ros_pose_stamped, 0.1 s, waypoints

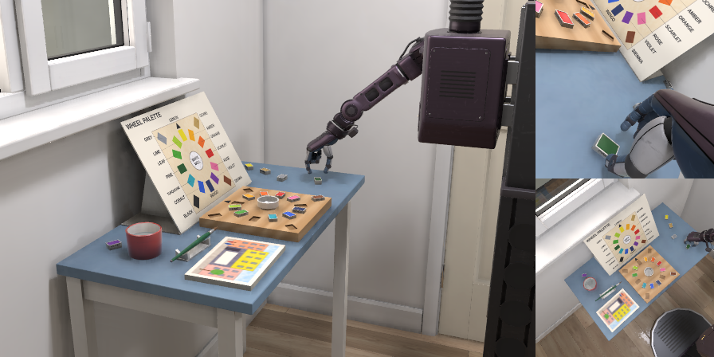R 470 -360 40, 0 0 -100, 91 41 0, 20, tips 12 17 104, 13 62 105, 5 36 62, -8 34 55, -18 32 50. Base. Camera -98 1393 623, 36 -88 -31, -92 -38 -1
pose: {position: {x: 0.4701, y: -0.3599, z: 0.0402}, orientation: {x: 0.542, y: 0.840, z: 0.001, w: 0.001}}
gripper: {position: 0.0199}
thumb: {thumb_x: 0.0122, thumb_y: 0.0167, thumb_z: 0.1039}
index: {index_x: 0.0129, index_y: 0.0624, index_z: 0.1052}
middle: {middle_x: 0.0048, middle_y: 0.0361, middle_z: 0.0617}
ring: {ring_x: -0.0084, ring_y: 0.0336, ring_z: 0.0553}
little: {little_x: -0.0179, little_y: 0.0324, little_z: 0.0498}
base: {forward: 0.0000, left: 0.0000, turn_left: 0.000}

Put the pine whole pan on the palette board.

pose: {position: {x: 0.4702, y: -0.3598, z: 0.0162}, orientation: {x: 0.538, y: 0.843, z: 0.001, w: 0.000}}
gripper: {position: 0.0198}
thumb: {thumb_x: 0.0123, thumb_y: 0.0170, thumb_z: 0.1039}
index: {index_x: 0.0128, index_y: 0.0623, index_z: 0.1052}
middle: {middle_x: 0.0048, middle_y: 0.0364, middle_z: 0.0613}
ring: {ring_x: -0.0084, ring_y: 0.0336, ring_z: 0.0549}
little: {little_x: -0.0174, little_y: 0.0322, little_z: 0.0490}
base: {forward: -0.0004, left: 0.0010, turn_left: -0.001}
